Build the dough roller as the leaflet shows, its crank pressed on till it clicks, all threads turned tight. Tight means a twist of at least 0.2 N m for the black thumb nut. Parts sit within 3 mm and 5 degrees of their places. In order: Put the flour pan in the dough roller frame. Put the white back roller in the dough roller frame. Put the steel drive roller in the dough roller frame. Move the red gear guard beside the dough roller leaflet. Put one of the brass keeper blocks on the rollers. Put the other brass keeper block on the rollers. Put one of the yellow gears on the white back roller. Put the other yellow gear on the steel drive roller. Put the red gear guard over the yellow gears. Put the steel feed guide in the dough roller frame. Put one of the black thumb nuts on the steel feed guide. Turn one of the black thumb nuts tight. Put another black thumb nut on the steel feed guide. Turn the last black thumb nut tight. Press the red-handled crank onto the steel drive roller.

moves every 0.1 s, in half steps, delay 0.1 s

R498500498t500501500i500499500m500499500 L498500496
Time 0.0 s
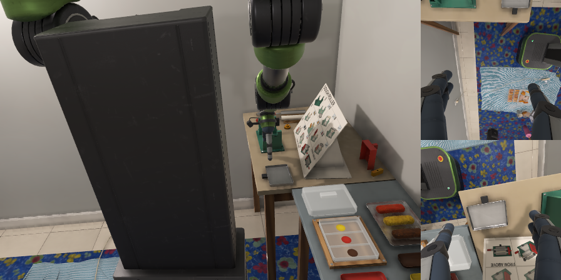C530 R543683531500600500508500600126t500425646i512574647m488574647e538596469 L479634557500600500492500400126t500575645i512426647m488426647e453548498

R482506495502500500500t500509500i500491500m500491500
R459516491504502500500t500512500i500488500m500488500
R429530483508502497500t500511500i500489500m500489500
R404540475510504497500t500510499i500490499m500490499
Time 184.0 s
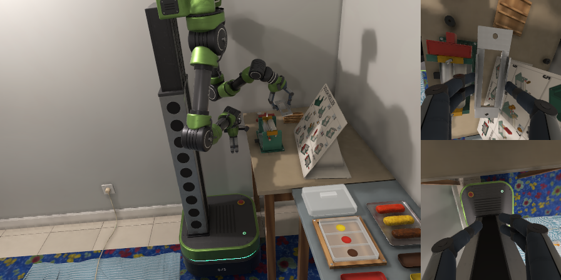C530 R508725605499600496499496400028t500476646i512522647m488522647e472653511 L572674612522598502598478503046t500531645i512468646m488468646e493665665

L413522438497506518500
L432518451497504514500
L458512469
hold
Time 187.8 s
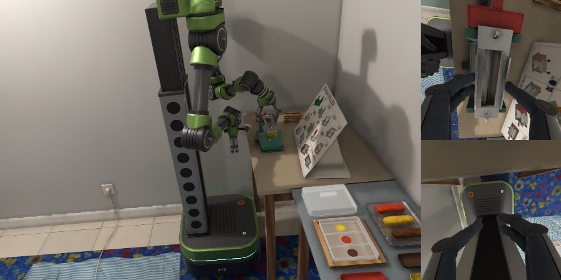C530 R508725605499600496499496400028t500476646i512522647m488522647e472653511 L555687600509600501600491500047t500532645i512468646m488468646e492665667

L498504498t500499500i500500501m500500501
Lt500501500i500498500m500498500
Lt500502500i500497500m500497500
Lt500503500i500497500m500497500
Lt500505500i500495500m500495500
L500502496t500505500i500496500m500497500
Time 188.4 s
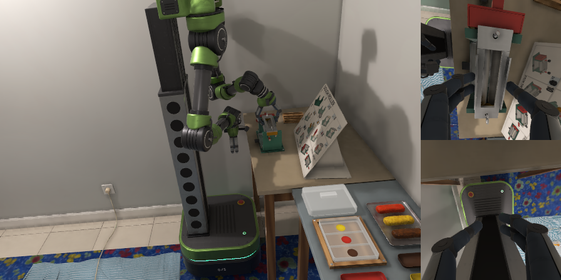C530 R508725605499600496499496400028t500476646i512522647m488522647e472653511 L555687600509600501600491500052t500535645i512465647m488465646e492665667

Lm500498500
Lm500499500
L500502498
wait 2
L498478498
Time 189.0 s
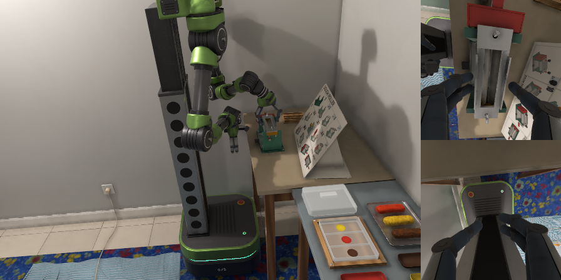C530 R508725605499600496499496400028t500476646i512522647m488522647e472653511 L555687600509600501600491500061t500539645i512461647m488462646e492665667

L496454496498498502500
L501438488488490503500
L510440479476478506500
L527450488462460503500
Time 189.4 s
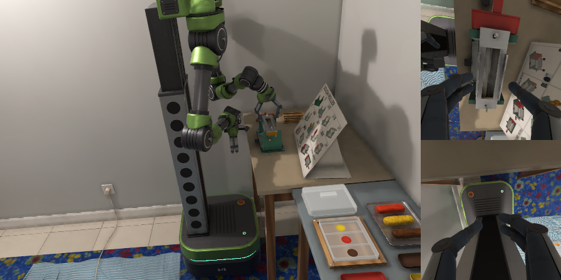C530 R508725605499600496499496400028t500476646i512522647m488522647e472653511 L555680599508600498600492502061t500539645i512461647m488462646e493665665

L544462503452442498500
L558468526447430492500
L565470541447424488500
L568468551447422486500
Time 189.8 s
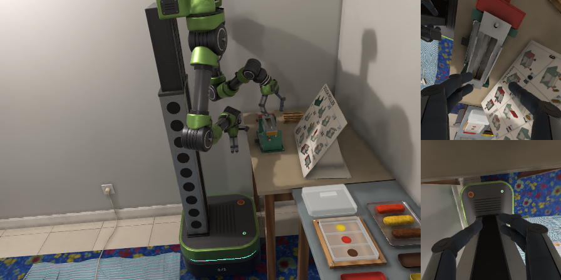C530 R508725604499600496499496400028t500476646i512522647m488522647e472653511 L562673600513596476594496534061t500539645i512461647m488462646e494665663

L568468555449422486500
L568472557449420484500
L568474557451420482500
L567480561452420479500
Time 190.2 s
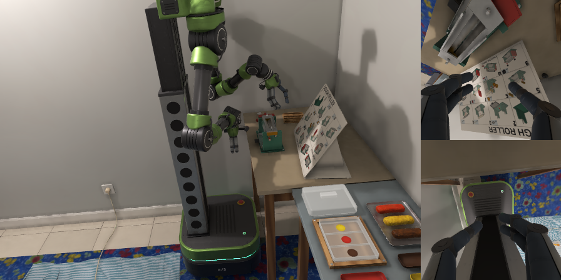C530 R508725605499600496499496400028t500476646i512522647m488522647e472653511 L573668608535585459571505570061t500539645i512461647m488462646e490665668

L565482563452420477500
L563488566454418477500
L563490564454418475500
L565490563454418475500
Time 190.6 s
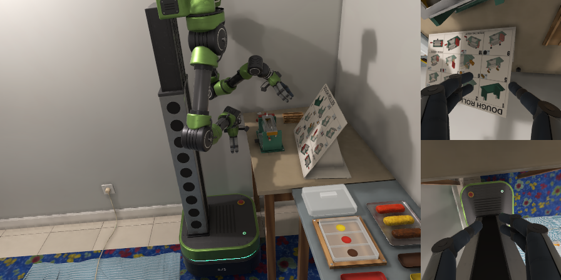C530 R508725605499600496499496400028t500476646i512522647m488522647e472653511 L585665619562568460536521591061t500539645i512461647m488462646e486665670

L565490563454418475500
L565490563454418475500
L565490563454418475500
L567490563454418475500
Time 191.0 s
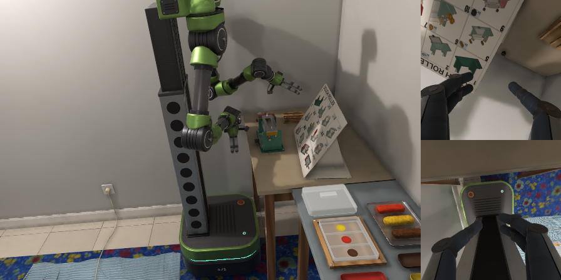C530 R508725605499600496499496400028t500476646i512522647m488522647e472653511 L596663629584550478498542591061t500539645i512461647m488462646e486665669

L567490563454420475500
L569492561454420475500
L569498559454420477500
L568508557454418477500
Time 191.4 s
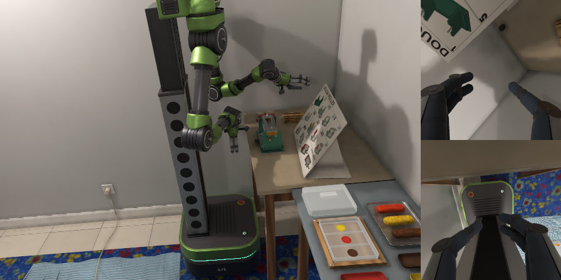C530 R508725605499600496499496400028t500476646i512522647m488522647e472653511 L607661640593536507469566569061t500539645i512461647m488462646e493665664

L568516555452418477500
L566524553452418477500
L566528553450420478500
L566532553452420479500
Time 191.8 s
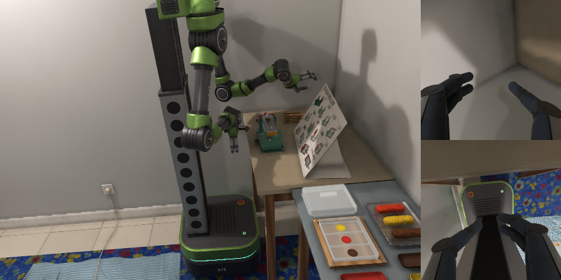C530 R508725605499600496499496400028t500476646i512522647m488522647e472653511 L618663650586531539456584531061t500539645i512461647m488462646e505664658

L566538551450420480500
L567556541446424480500
L568578527440428480500
L565594509433434483500
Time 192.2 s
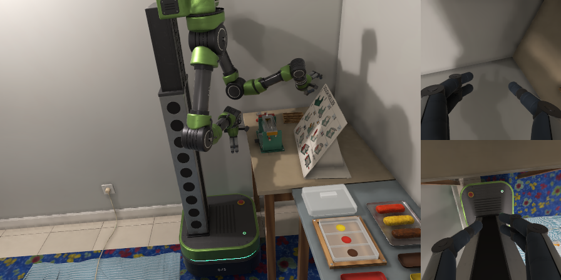C530 R508725605499600496499496400028t500476646i512522647m488522647e472653511 L629670659567537564461591488061t500539645i512461647m488462646e520661653

L562600491427440487500
L556590468421446492500
L550580446417452496500
L547568430414456498500
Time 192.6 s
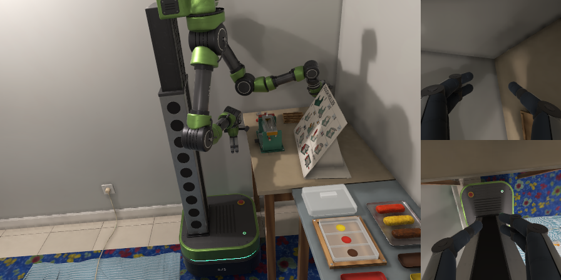C530 R508725605499600496499496400028t500476646i512522647m488522647e472653511 L638686657548559565479580443061t500539645i512461647m488462646e532656652

L544562423412460499500
L544560415410464501500
L541558407410470501500
L536552393418482502500
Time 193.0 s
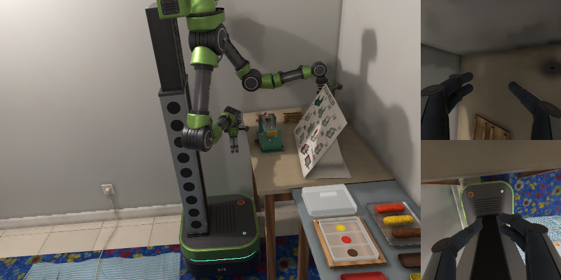C530 R508725605499600496499496400028t500476646i512522647m488522647e472653511 L645697645536584540496544410061t500539645i512461647m488462646e541652654

L528544386428492501500
L518534394446500500500
L510522413462504499500
L504514444478506498500
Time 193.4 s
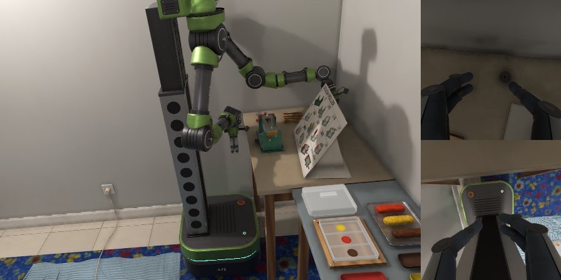C530 R508725605499600496499496400028t500476646i512522647m488522647e472653511 L650704628533594508501508400061t500539645i512461647m488462646e546649654

hold
hold
hold
L498500496
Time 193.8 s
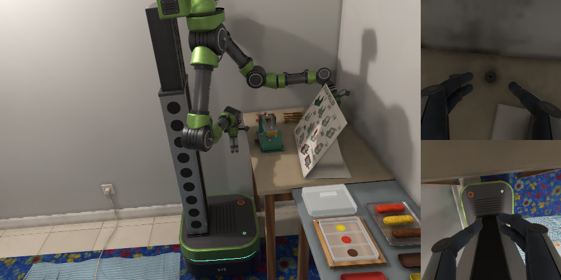C530 R508725605499600496499496400028t500476646i512522647m488522647e472653511 L650705622534594500499501400061t500539645i512461647m488462646e547648654

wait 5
L498500498
hold
hold
L500516500t500492500i500508500m500508500
L504530500498500498500t500496500i500503500m500503500
L508540499t500483497i500513498m500513498
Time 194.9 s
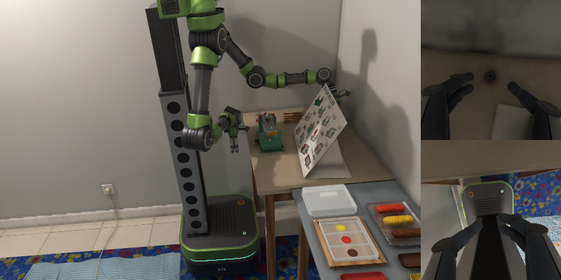C530 R508725605499600496499496400028t500476646i512522647m488522647e472653511 L650706622534594500499501400054t500536645i512465647m488465646e547648654

L510538499t500495500i500505500m500505500
L510536499t500496501i500504500m500504500
L510530499t500493499i500507499m500506499
L506522500t500478493i500517496m500517496
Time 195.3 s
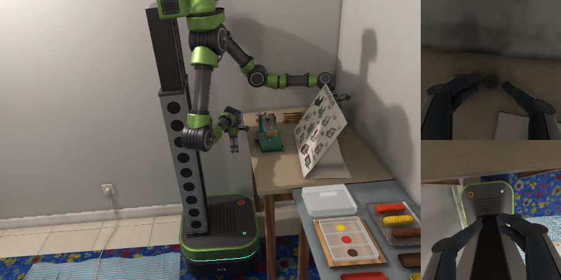C530 R508725605499600496499496400028t500476646i512522647m488522647e472653511 L652712622534594499499500400040t500528645i512471646m488471646e549647654

L502512498t500496500i500503500m500503500
Lt500509503i500495502m500495502
L498502498t500515504i500492502m500491503
Lt500509502i500495501m500495501
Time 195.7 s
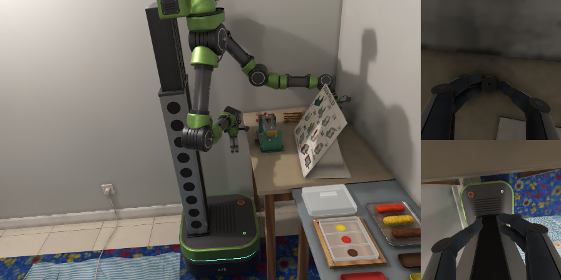C530 R508725605499600496499496400028t500476646i512522647m488522647e472653511 L653714622534594499499500400031t500524645i512475646m488475646e550646654

Lt500503500i500498500
Lt500494500i500505500m500504500
Lt500494500i500505500
Lt500495500i500505500
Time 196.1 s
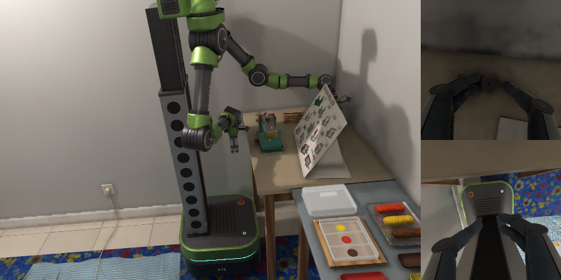C530 R508725605499600496499496400028t500476646i512522647m488522647e472653511 L653714622534594499499500400035t500527646i512475647m488475646e550646654

Lt500494500i500505500m500505500
Lt500494500i500505500m500505500
Lt500495500i500505500
Lt500494500i500505500m500505500
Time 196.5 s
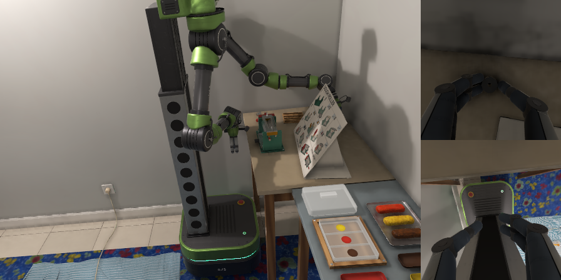C530 R508725605499600496499496400028t500476646i512522647m488522647e472653511 L653714622534594499499500400022t500520646i512480647m488480646e550646654

Lt500499500i500505500m500505500
Li500500499m500502500
Lt500493497i500504498m500503498
Lt500486495i500508497m500507497
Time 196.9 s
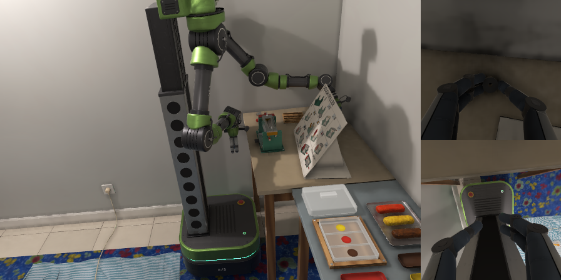C530 R508725605499600496499496400028t500476646i512522647m488522647e472653511 L653714622534594499499500400020t500519646i512482647m488482647e550646654

Lt500483493i500512496m500511496
Lt500485494
Lt500491497i500509498m500508498
Li500509497
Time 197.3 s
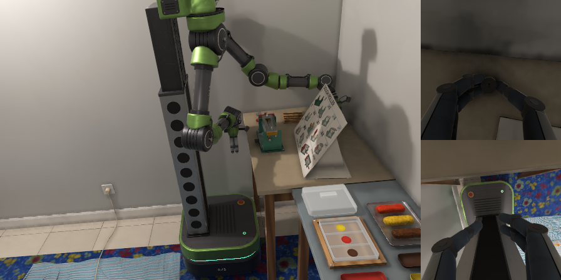C530 R508725605499600496499496400028t500476646i512522647m488522647e472653511 L653714622534594499499500400016t500515645i512482646m488482646e550646654

hold
hold
L500484498
L498466498
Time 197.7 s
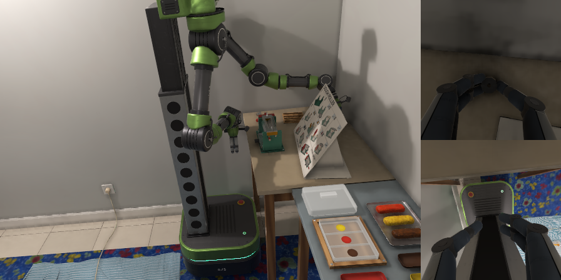C530 R508725605499600496499496400028t500476646i512522647m488522647e472653511 L653714622534594499499500400017t500516645i512482646m488482646e550646654

L494442504500496502500
L485432515502488502500
L465446543506468506500
L445472570511446509500
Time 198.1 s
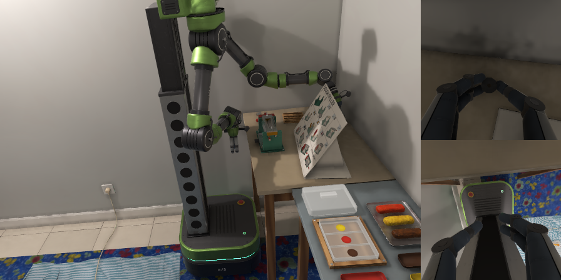C530 R508725605499600496499496400028t500476646i512522647m488522647e472653511 L652705624534594501502500400017t500516645i512482646m488482646e548647654

L431492591513432513500t500489496i500510497m500509497
L427500596513428513500t500488495i500511496m500510496
L438502583513438511500t500486494i500512496m500511496
L450502562511452507500
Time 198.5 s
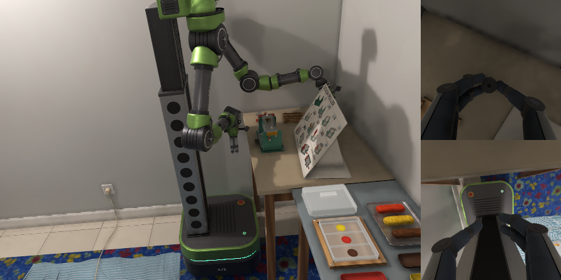C530 R508725605499600496499496400028t500476646i512522647m488522647e472653511 L642703638524595517536507407016t500516645i512482646m488482646e538654656

L469502536506470506500m500511496
L483502517504484502500t500491497i500509497m500508497
hold
hold
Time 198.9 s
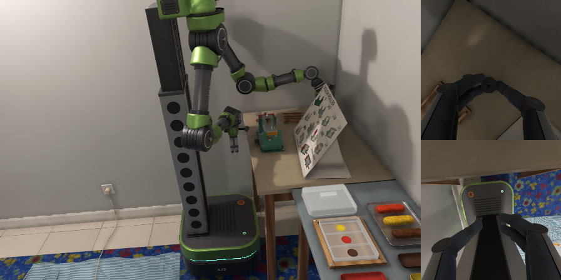C530 R508725605499600496499496400028t500476646i512522647m488522647e472653511 L637704645518595524551512415016t500516645i512482646m488482646e533657658

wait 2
R500500498 L498498498
R500490498e509494507 L500490498e500490504
R500478498e509482507 L500476498e500476504
R500462498e509464507 L500460498e500460504
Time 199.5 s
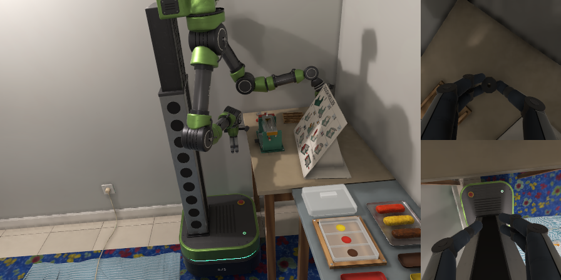C530 R508725605499600496499496400028t500476646i512522647m488522647e472653511 L637703645518595525552512415017t500516645i512482646m488482646e532657658

R498450496e509454507 L498448498e500450504
R498438496e508448505 L498436498e500444504
R498436496e508448505 L498434498e500442504
R500436498e508448505 L498434498e500442504
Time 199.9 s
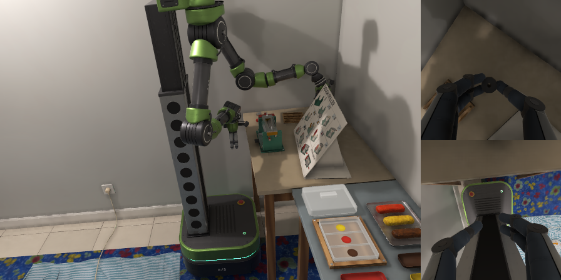C530 R508717605499600496499496400028t500476646i512522647m488522647e472645511 L637696645518595525552512415017t500516645i512482646m488482646e533649658

R500440498e509448507 L498438498e500442504
R500442498e509448507 L498440498e500442504
R500444498e509448507 L498442498e500442504
R500448498e509448507 L498446496e500442504
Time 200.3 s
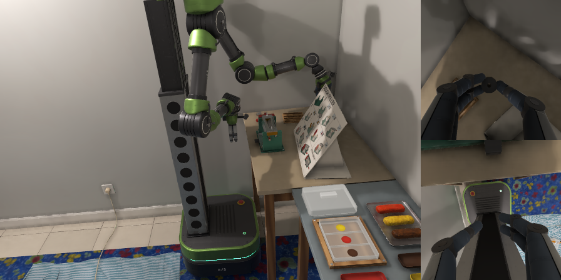C530 R508707605499600496499496400028t500476646i512522647m488522647e472636510 L637685645518595525552512415017t500516645i512482646m488482646e533640658

R500444498e509448507 L498442496e500442504
R500444498e509448507 L498442496e500442504
R500444496e509448507 L498442498e500442504
R500444496e509448507 L498444498e500442506
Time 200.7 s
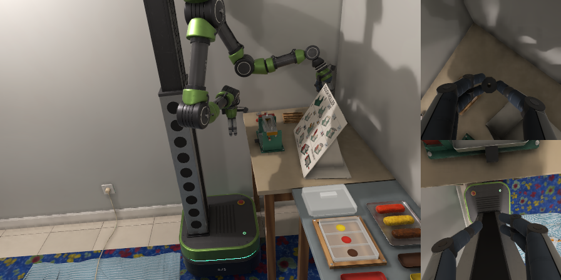C530 R508698605499600496499496400028t500476646i512522647m488522647e472627510 L637676645518595525552512415017t500516645i512482646m488482646e533631658

R498446496e509448507 L498444498e498442506
R498446498e511448507 L498444498e498442506
R498444498e511448507 L498442498e498442506
R500448498e511450509 L498446498e498442506
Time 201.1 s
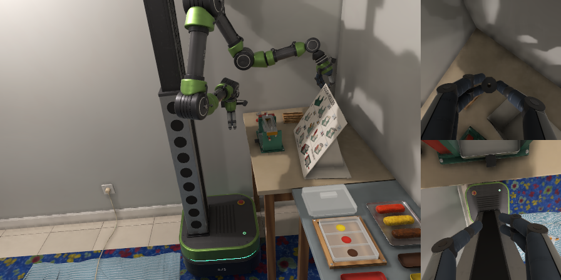C530 R508689605499600496499496400028t500476646i512522647m488522647e472617510 L637667645518595525552512415017t500516645i512482646m488482646e533622658

R500456498e511450511 L498456498e498444506
R500470496e511464511 L498470498e498458506
hold
hold
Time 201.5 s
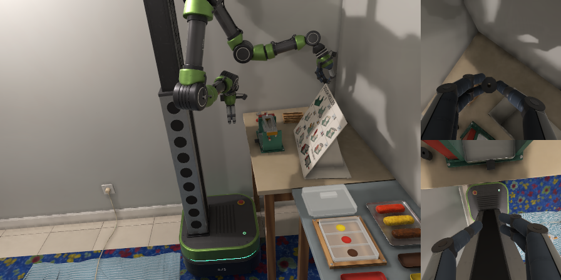C530 R508681605499600496499496400028t500476646i512522647m488522647e472608511 L637659645518595525552512415017t500516645i512482646m488482646e533613658

hold
hold
B498500500
B490497500
B476493500
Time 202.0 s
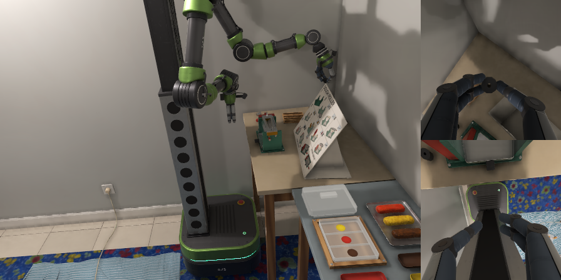C530 R508680604499600496499496400028t500476646i512522647m488522647e472607511 L637659645518595525552512415017t500516645i512482646m488482646e532611658

B461489500
B449486501
B443483501
L492496495 B441482501
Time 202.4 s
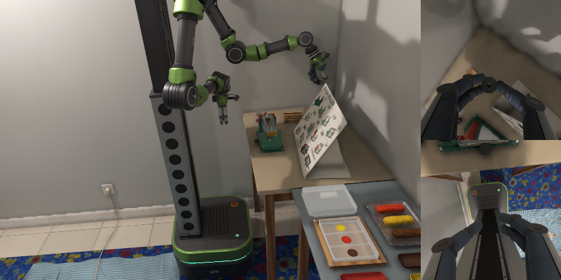C530 R495680601499600496499496400028t500476646i512522647m488522647e458607506 L624659642518595524552512415017t500516645i512482646m488482646e518612654

B445484500
B454487500
B466490500
B481495500
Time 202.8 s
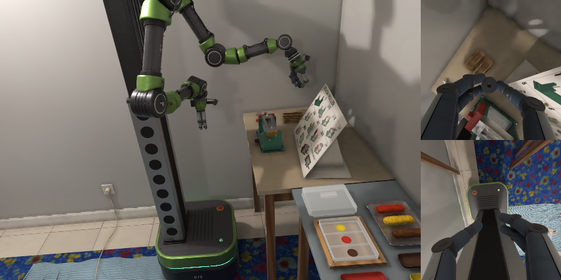C530 R471680594500600496499496400028t500476646i512522647m488522647e435607500 L599658635518595525552512415017t500516645i512482646m488482646e496611647

R498502494
B500500500
B499499500
B497499500
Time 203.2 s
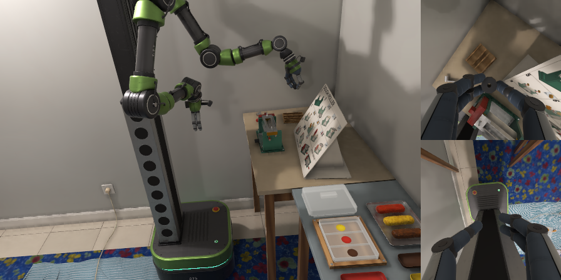C530 R467680593499600496499496400028t500476646i512522647m488522647e430607498 L595658634518595525552512415017t500516645i512482646m488482646e491612646

B495499500
B494499500
B493498500
B493498500
